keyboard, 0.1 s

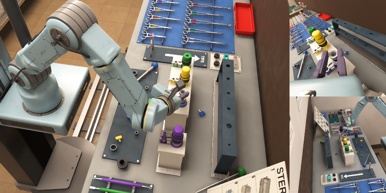R 134 733 609, 69 27 67, 70 -1 -71, 24. Base. Camera 917, 0 77 63, 100 0 0

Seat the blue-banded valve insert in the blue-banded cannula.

> f3 x23
